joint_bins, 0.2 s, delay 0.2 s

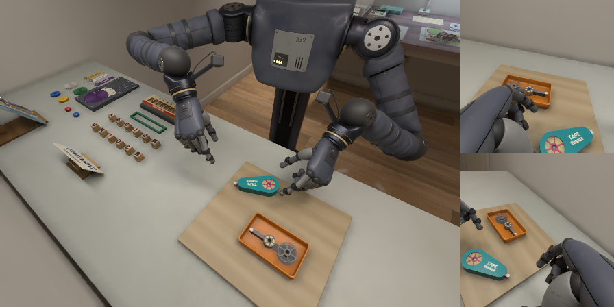R joints 81 48 -73 111 77 -60 49, 528 -77 127, -13 35 -93, 93 38 1, 41, tips 15 8 124, 15 85 126, 6 43 74, -10 40 66, -22 39 60. L joints 27 37 -25 130 35 -77 80, 511 113 84, 19 -66 -73, -96 -28 0, 47, tips 16 -4 125, 15 -89 126, 6 -43 74, -10 -41 66, -21 -39 60. Torso joints 589. Base. Camera 859 141 535, -60 -31 -74, -43 90 -3

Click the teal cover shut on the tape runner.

128 128 128 128 128 128 128 109 128 128 128 128 128 128 128 128 128 128 128 128 128 128 128 149 131 126 121 137 106 121 124 128 128 128 128 128 128 128 128 128 128 128 128 128 128 128 128 128 128 128
